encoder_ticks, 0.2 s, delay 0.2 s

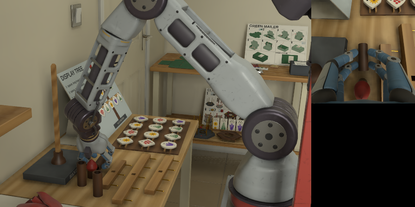R joints 3 41 115 114 -39 49, 807 -168 30, 6 -57 -82, -100 -10 -1, 22, tips 18 -19 147, 18 19 146, -18 20 147, -18 -20 147. Torso joints 385. Base. Camera 315 976 614, 25 -92 -30, -96 -27 2
2080,2512,3351,3349,1607,2611,22,18,-19,147,18,19,146,-18,20,147,-18,-20,147,385,0,0,2048

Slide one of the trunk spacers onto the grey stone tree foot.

2080,2512,3351,3349,1607,2611,5,18,-12,144,18,8,143,-18,9,143,-18,-9,143,385,0,0,2048
